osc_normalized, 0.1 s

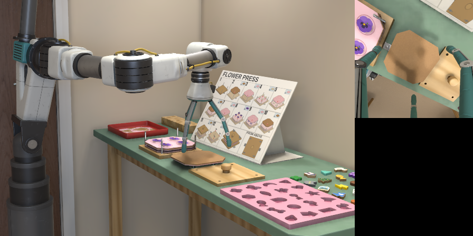R 462 -408 71, 0 0 -100, -1 -100 0, 175, tips 0 -97 200, 84 48 200, -84 48 200. Base. Camera -489 -1997 518, 47 86 -19, 88 -48 0

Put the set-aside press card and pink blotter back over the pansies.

[0.001, 0.000, -0.004, 0.000, 0.000, 0.000, -1.00, 0.000, 0.000, 0.000, 0.000, 0.000, 0.000, 0.000, 0.000, 0.000, 0.000, 0.000, 0.000]
